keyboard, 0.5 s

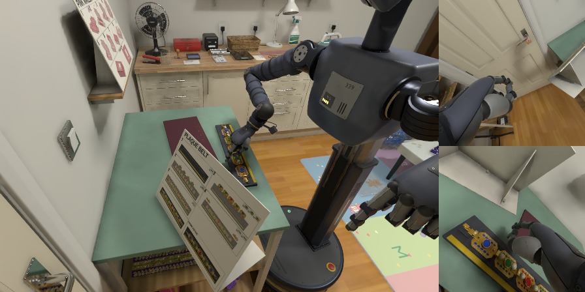R 107 650 761, 0 100 0, -93 0 -37, 0, tips 33 81 94, 29 114 119, 5 40 66, -10 37 65, -23 37 62. L 275 305 206, 0 100 0, 93 0 37, 0, tips 33 -78 94, 28 -110 122, 5 -40 64, -10 -38 59, -22 -37 55. Base. Camera 718, 2 62 78, 100 -3 0

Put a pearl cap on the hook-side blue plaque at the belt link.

R> a17 s4 k1 q6 j2 thumb -1 -4 2 index 0 -1 1 middle 0 1 -1 ring 0 1 -4 little 1 -1 -2
